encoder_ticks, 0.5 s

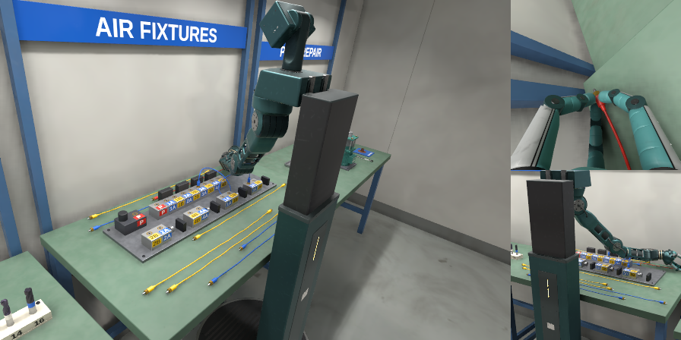R joints 35 36 38 -121 -40 -57, 553 -485 18, 30 -77 -56, -21 52 -83, 9, tips 0 -10 148, 12 7 151, -12 7 151. Torso joints 632. Base. Camera -463 875 730, 50 -76 -41, -80 -59 12
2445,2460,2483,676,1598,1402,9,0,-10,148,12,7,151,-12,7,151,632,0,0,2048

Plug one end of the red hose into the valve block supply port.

2445,2425,2629,808,1645,1235,0,0,-9,148,3,2,146,-5,3,146,632,0,0,2048
